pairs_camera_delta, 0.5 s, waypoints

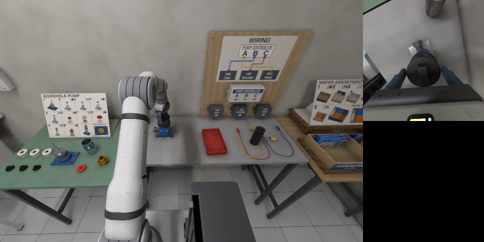R -118 -24 934, 0 75 66, 25 -63 73, 92. Base. Head -91 41. Camera 749, 0 -75 -66

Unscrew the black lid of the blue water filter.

position x=+0 y=+0 z=+0 rotation rx=+0.1 ry=-4.0 rz=-3.5 grip=-19 | base forward=+0 left=+0 turn_left=+0.0
